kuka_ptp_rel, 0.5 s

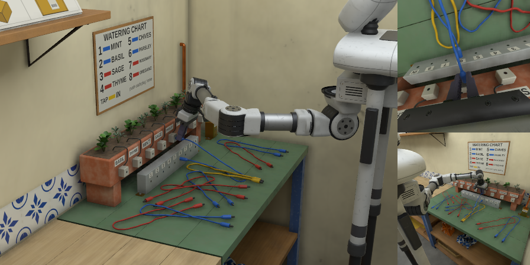R joints -36 91 86 89 -75 -83 -54, 869 -78 135, 33 2 -94, -1 100 1, 12. Torso joints 609. Base. Camera -126 1947 928, 39 -86 -33, -91 -41 1

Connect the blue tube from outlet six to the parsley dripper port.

PTP_REL {A1 -0.57, A2 0.18, A3 -0.08, A4 1.28, A5 -0.07, A6 -0.20, A7 -0.70}
GRIP(0.3)
SET_torso({t1 -0.9})
